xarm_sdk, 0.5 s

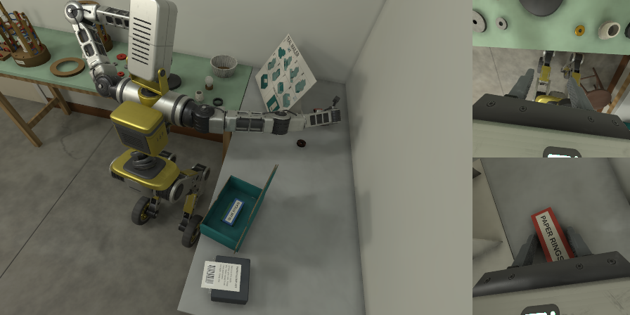R 516 -668 18, 72 17 -67, 23 -97 0, 57. L 240 121 202, 0 0 -100, 0 -100 0, 63. Base. Camera -599 -572 907, 59 18 -79, 38 -92 7
right.set_servo_cartesian([516.1, -667.8, 17.5, 179.7, -47.9, 13.5])
right.set_gripper_position(441)
left.set_servo_cartesian([239.6, 121.0, 202.1, -179.9, 0.0, 0.2])
left.set_gripper_position(486)
base.move(0.0, 0.0, 0.0)

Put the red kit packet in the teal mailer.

right.set_servo_cartesian([515.9, -667.7, 17.4, 179.7, -47.9, 13.5])
right.set_gripper_position(371)
